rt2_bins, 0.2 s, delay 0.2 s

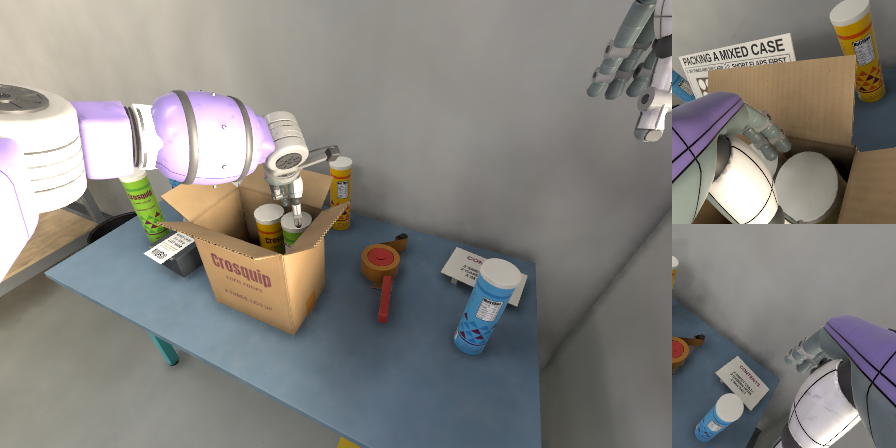R 490 -112 592, 0 0 -100, 100 0 0, 96, tips 15 -12 123, 21 106 124, 4 106 125, -13 107 122. L 625 305 283, 0 -6 -100, -77 -63 4, 70, tips 15 -4 125, 24 -89 126, 7 -89 126, -11 -43 56. Base. Head 20 38. Camera 137 30 678, 74 27 -62, 34 -94 0

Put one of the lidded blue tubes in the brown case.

0 128 128 128 128 128 128 0 128 128 128 128 128 128 128 128 128 128 128 128 128 112 151 128 127 117 66 128 128 128 128 128 128 128 128 128 129 129 130 128 128 128 128 128
